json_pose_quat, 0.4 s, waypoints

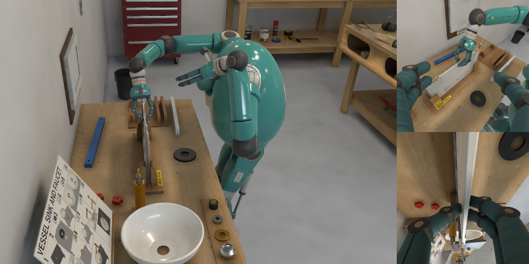R 439 179 226, -14 46 -88, -98 -18 6, 2, tips 0 -9 145, 12 11 146, -12 10 147. L 247 335 491, 66 -57 -49, -64 -77 3, 91, tips 0 54 146, 12 -54 147, -12 -54 147. Base. Camera 299 1714 1069, -6 -86 -51, -100 5 3
{"right": {"position": [0.439, 0.179, 0.226], "rotation": [0.134, -0.741, 0.624, 0.208], "gripper": 0.002, "thumb": [0.000, -0.009, 0.145], "index": [0.012, 0.011, 0.146], "middle": [-0.012, 0.010, 0.147]}, "left": {"position": [0.247, 0.335, 0.491], "rotation": [0.185, 0.815, -0.286, 0.468], "gripper": 0.091, "thumb": [0.000, 0.054, 0.146], "index": [0.012, -0.054, 0.147], "middle": [-0.012, -0.054, 0.147]}, "base": [0.000, 0.000, 0.000]}

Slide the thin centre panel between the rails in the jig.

{"right": {"position": [0.427, 0.159, 0.267], "rotation": [0.138, -0.739, 0.627, 0.204], "gripper": 0.010, "thumb": [0.000, -0.014, 0.145], "index": [0.012, 0.017, 0.146], "middle": [-0.012, 0.016, 0.147]}, "left": {"position": [0.319, 0.307, 0.445], "rotation": [0.188, 0.869, -0.239, 0.390], "gripper": 0.067, "thumb": [0.000, 0.046, 0.146], "index": [0.012, -0.037, 0.147], "middle": [-0.012, -0.036, 0.147]}}
